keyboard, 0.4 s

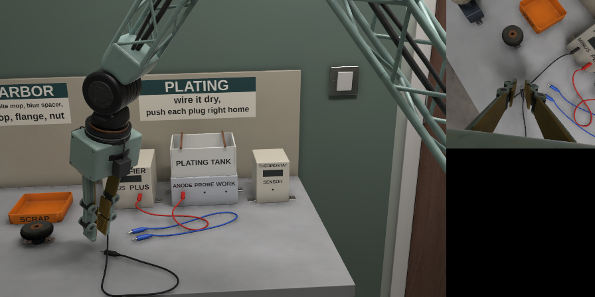R -290 512 1002, -23 95 19, 62 -1 78, 24. Base. Camera 584, -1 32 95, 100 2 0

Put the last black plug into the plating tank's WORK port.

> a12 f15 w10 i1 q13 j1
